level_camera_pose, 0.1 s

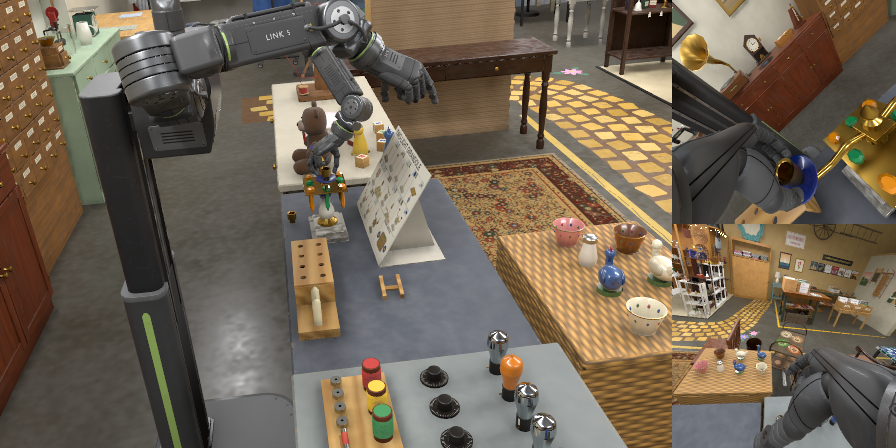R 107 338 1118, 17 87 46, 94 0 -35, 53, tips 12 -5 104, 12 84 105, 5 37 62, -8 34 55, -18 33 50. L -77 704 1687, 0 100 0, 100 0 6, 36, tips 12 -15 104, 20 -64 106, 5 -63 105, -9 -34 56, -18 -33 50. Base. Camera 961, -3 46 89, 100 7 0
R527585530517587546594500465053t500500500i500500500m500500500r500500500l500500500 L481676672500600500600500506036t500500500i500500500m500500500r500500500l500500500 B500500500

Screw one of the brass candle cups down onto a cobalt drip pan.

Ri499499500m500500499l500500499 L481676672500600500600500506032t501497500i500504499m500503500
